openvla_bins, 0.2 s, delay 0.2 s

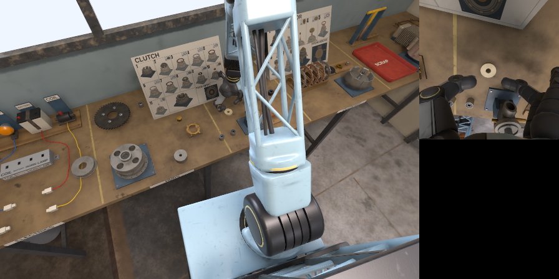R 99 -167 1026, 0 52 85, 85 -45 28, 48, tips 0 -37 158, 30 124 157, 0 35 160, -30 124 157. Camera 835, 0 -53 -85

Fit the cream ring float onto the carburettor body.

128 135 141 128 128 128 82 128 128 128 128 128 128 128 128 128 128 128 128
